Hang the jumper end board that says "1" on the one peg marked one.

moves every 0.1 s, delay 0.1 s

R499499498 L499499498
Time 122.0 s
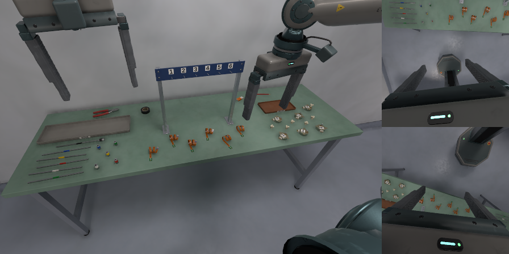C543 R554591355500600500408500461128e627512313 L449559333500600500592500539128e384505280

R499500498 L499501498
R499505498e498505502 L499505498e501507502
R500511499e498512502 L499512498e501514502
R500519499e498520502 L499519498e501521502
R500525499e498524502 L500525499e500526502
R499529498e498526503 L500529499e500529502
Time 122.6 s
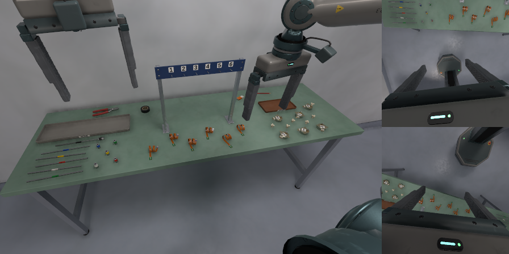C543 R554591355500600500408500461128e627512313 L449559333500600500592500539128e384505280

R499529498e498527503 L499530498e500530502
R499527498e498527502 L499528498e500529502
R499525498e499527502 L499526498e500528501
R500525498e499526502 L499525498e501528502
R500524498e498525502 L499524498e501527502
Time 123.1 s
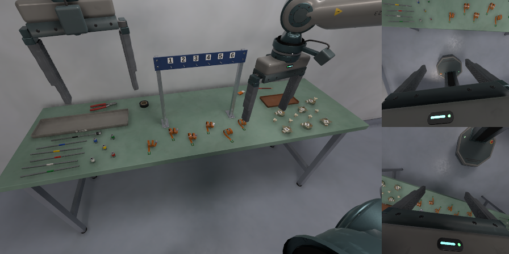C543 R554593355500600500408500461128e627512313 L449560333500600500592500539128e384506280

R500525498e498525502 L499524498e501527502
R499523499e498524501 L500523498e501526501
R499525499e498525502 L500526498e501527501
R499525499e498526502 L500526498e501527501
R500525498e498526502 L499525498e501528502
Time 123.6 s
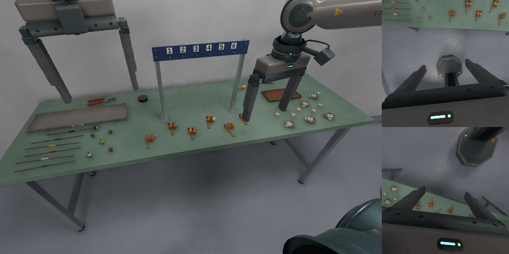C543 R554593355500600500408500461128e627512313 L449560333500600500592500539128e384506280

R500524498e499526501 L499525499e501528502
R500525498e499526501 L499525499e501528502
R499524498e498526502 L499525498e501527501
R499524499e498525502 L499524498e501527501
R499520499e498524501 L499521498e502525500
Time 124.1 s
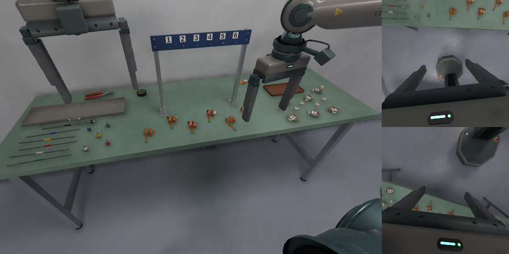C543 R554593355500600500408500461128e627513313 L449560333500600500592500539128e384506280

R499515498e498520500 L500516498e502521501
R500508498
hold
hold
hold
